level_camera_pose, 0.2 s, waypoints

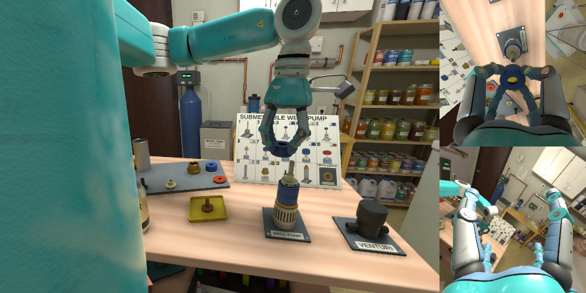R 246 -293 67, -21 7 97, 95 25 19, 126, tips 0 -73 123, 72 0 123, 0 72 123, -72 0 123. L 126 116 352, -1 100 1, 38 1 -92, 37, tips 0 26 123, 26 0 123, 0 -25 123, -25 0 123. Base. Head 60 19. Camera 306, 0 33 95, 100 0 0
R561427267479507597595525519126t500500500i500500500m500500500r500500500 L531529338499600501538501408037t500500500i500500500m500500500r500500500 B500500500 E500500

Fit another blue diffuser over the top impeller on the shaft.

L532529338499600501538501408022t500490496i484500494m500517493r517500493
